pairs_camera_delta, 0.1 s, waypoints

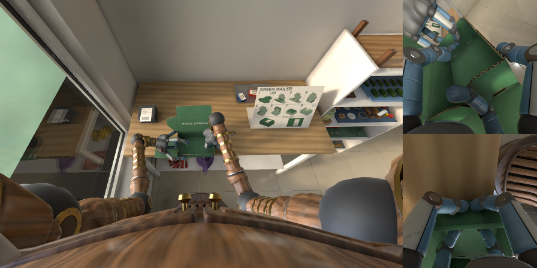R 76 66 1038, 0 49 87, -71 61 -35, 11, tips 0 -17 171, 17 -2 171, -1 14 170, -14 2 170. L -114 82 1018, 94 16 30, 1 88 -47, 182, tips 0 77 178, 60 0 178, 0 -124 171, 26 0 113. Base. Head -1 62. Camera 1836, 0 -47 -88

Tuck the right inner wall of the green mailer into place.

R: position x=+0 y=+6 z=+10 rotation rx=+0.6 ry=+0.2 rz=+0.2 grip=-11 thumb thumb_x=+0 thumb_y=+6 thumb_z=-4 index index_x=-15 index_y=+2 index_z=-9 middle middle_x=+1 middle_y=-11 middle_z=-7 ring ring_x=+13 ring_y=-2 ring_z=-8 | L: position x=+0 y=-1 z=+1 rotation rx=+0.0 ry=-0.2 rz=-0.1 grip=-4 thumb thumb_x=+0 thumb_y=+0 thumb_z=+0 index index_x=+0 index_y=+0 index_z=+0 middle middle_x=+0 middle_y=+4 middle_z=+2 ring ring_x=+0 ring_y=+0 ring_z=+0 | base forward=+1 left=+0 turn_left=+0.0 | head pan=+0.1 tilt=+0.0
